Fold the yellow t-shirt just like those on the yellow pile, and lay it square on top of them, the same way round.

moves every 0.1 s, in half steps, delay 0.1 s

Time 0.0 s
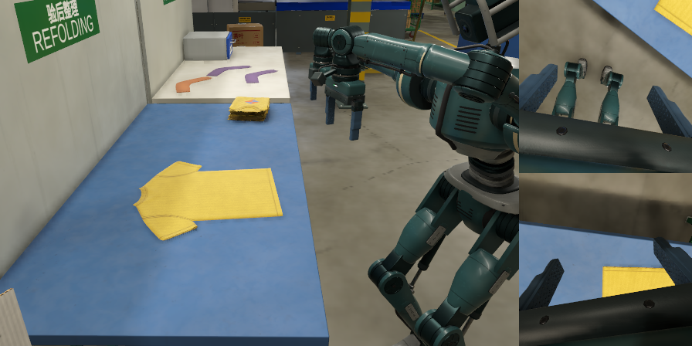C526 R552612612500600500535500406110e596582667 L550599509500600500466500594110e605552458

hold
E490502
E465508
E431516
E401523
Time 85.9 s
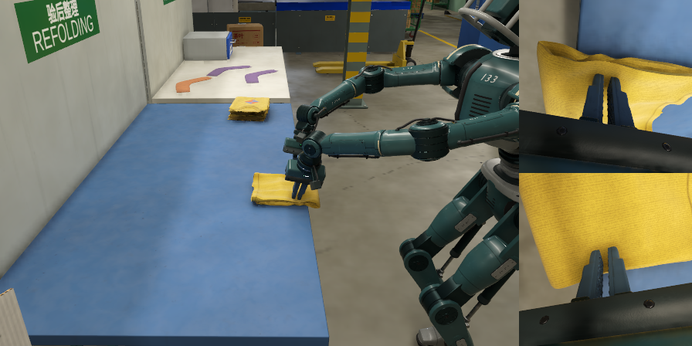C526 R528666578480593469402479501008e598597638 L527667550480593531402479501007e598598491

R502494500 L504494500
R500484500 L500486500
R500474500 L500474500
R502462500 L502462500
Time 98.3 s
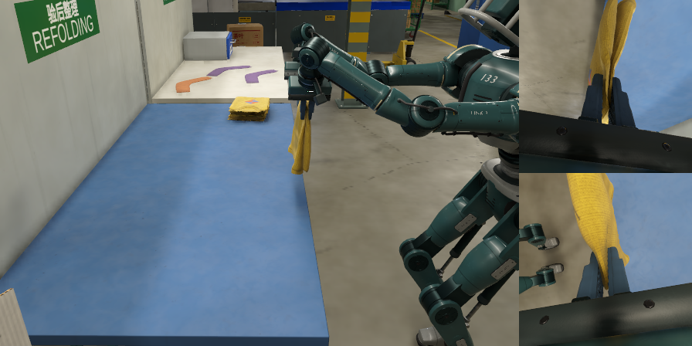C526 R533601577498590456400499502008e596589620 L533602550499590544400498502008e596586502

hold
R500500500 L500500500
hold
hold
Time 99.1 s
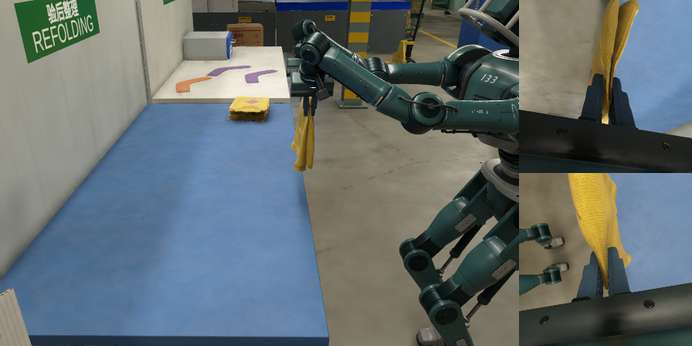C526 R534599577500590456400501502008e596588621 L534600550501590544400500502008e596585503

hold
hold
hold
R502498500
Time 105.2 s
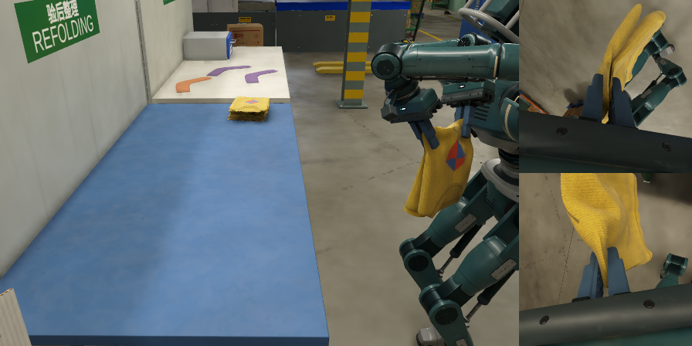C526 R619596492483585450451537579007e605569589 L595597478553585492451538579008e636546452

hold
hold
hold
hold
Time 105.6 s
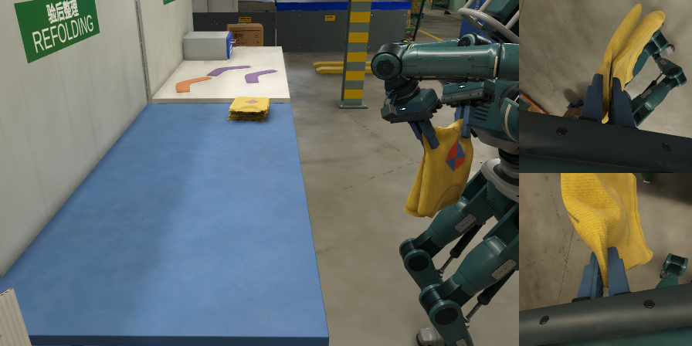C526 R619596492483585450451537579007e605569589 L595597478553585492451538579008e636546452

hold
hold
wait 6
B502498499
B504496498
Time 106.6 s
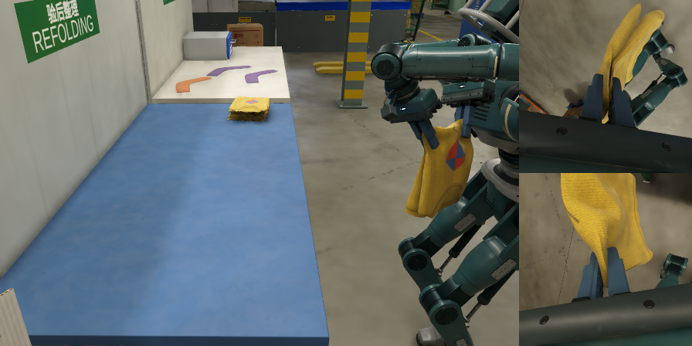C526 R619596492483585450451537579007e605569589 L595597478553585492451538579008e636546452

B507494496
B509491494
B511488492
B514486491
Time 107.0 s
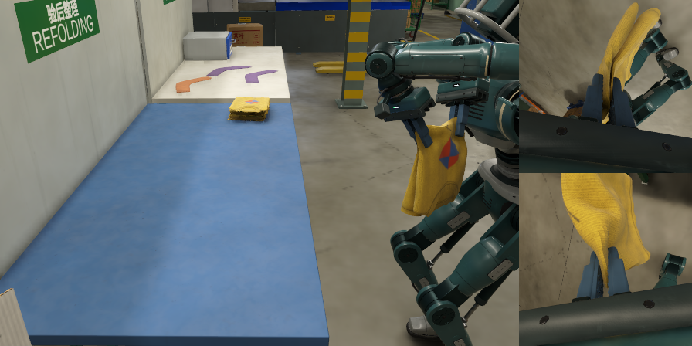C526 R616596496483585450452537579007e603569592 L592597481553585492452538579008e632546455

B516484490
L498500500 B518482488
B520479486
B523477485
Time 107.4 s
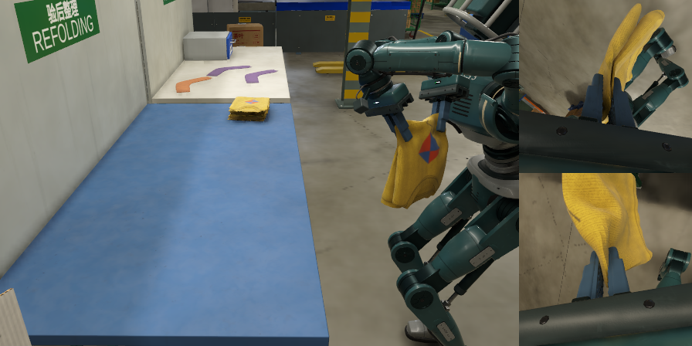C526 R607597504481585451454537581007e597569602 L583597490552585490455538581008e622546464

B525475484
B527473483
B528471482
B530469481
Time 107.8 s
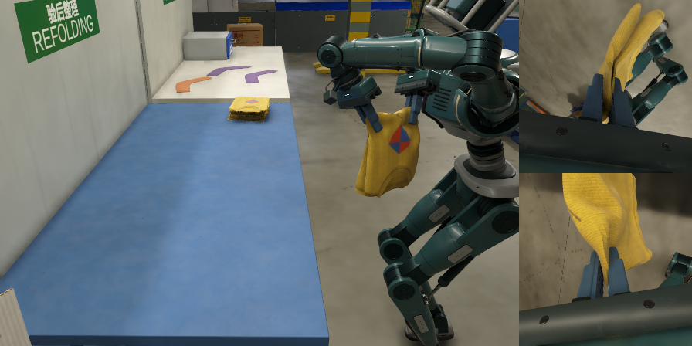C526 R596596517479585451458537583007e589569616 L571597504552584488458538582008e607546478

B531468479
B533466478
B534464477
B536463477
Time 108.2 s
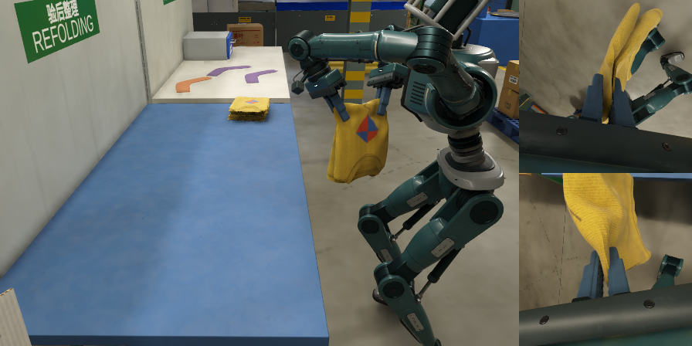C526 R579596538476585453463537585007e579569636 L553597527551585484464538585008e589546496

B537462476
B538461475
B539460474
B539460474
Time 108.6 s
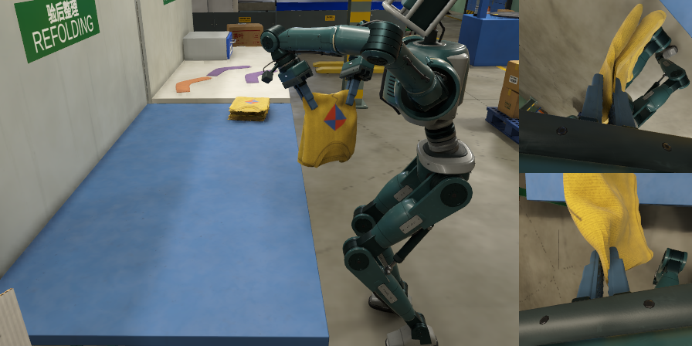C526 R562597562473585455469537588007e569569660 L535597553550585481470538587008e569546520

B539459474
B540458474
B541457473
B541457473
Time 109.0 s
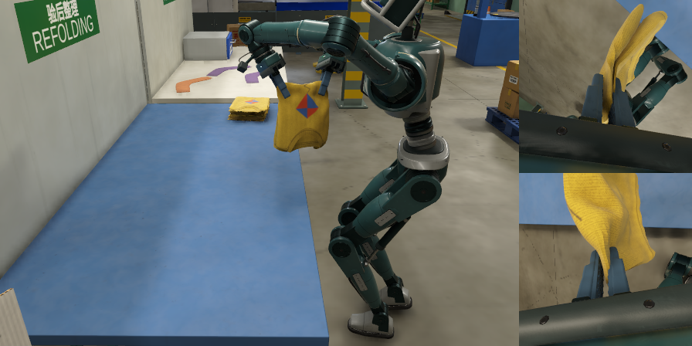C526 R546596589469585457476537590007e560569686 L518597582548585477477538590008e549546547

B540458473
B540459473
B540459473
B540459474
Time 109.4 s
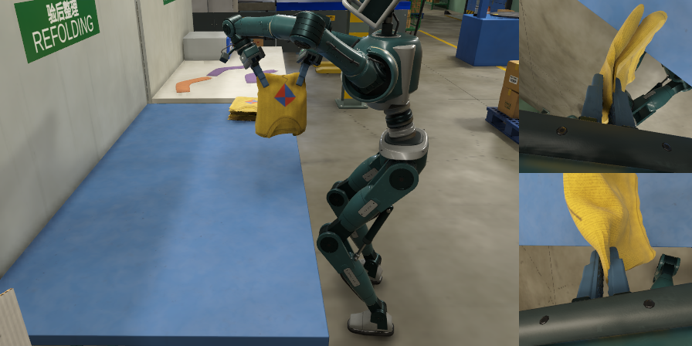C526 R533596616466585459483537591007e553569714 L505597610546584473483538591008e531546576

B539459475
B538460475
B537461475
B536463476
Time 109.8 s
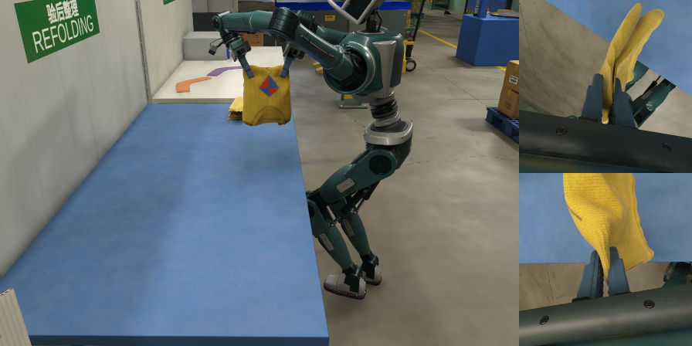C526 R519596649463585462491537592007e549569742 L491597646544584469491538592008e516546605

B535464477
B534465478
B533466478
B531468479
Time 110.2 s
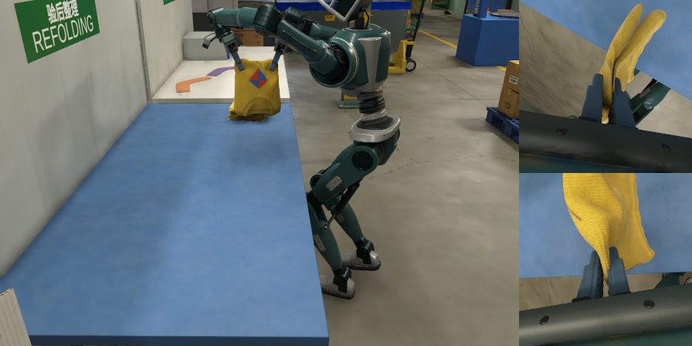C526 R510596676460585465497537593007e546569766 L482597675542584467497538592008e505546633

B529470481
B527472482
B526474483
B524476484
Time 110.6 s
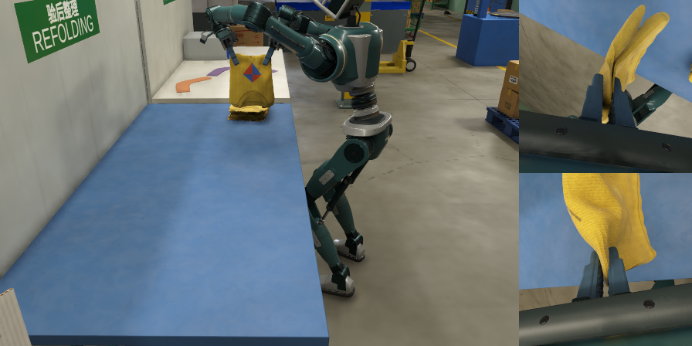C526 R505596699458585467503537593007e546569788 L476597700540584464503538592008e496546656

B522478486
B519480488
B517483489
B515485490
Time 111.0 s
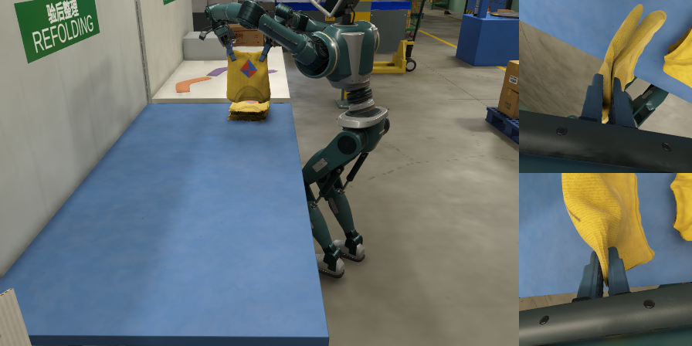C526 R501596716457585469507537593007e546569803 L473597718538584462507538592008e491546674

B513487491
B511489493
B508492495
B505495497
